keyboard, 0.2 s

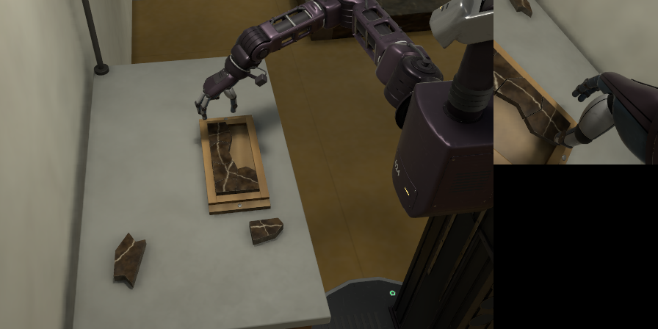R -69 928 1036, 0 100 0, -96 0 -26, 61, tips 13 2 105, 20 76 106, 5 76 106, -8 33 55, -18 33 50. Base. Camera 1034, 0 74 68, 100 0 0

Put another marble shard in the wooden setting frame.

> w1 x1
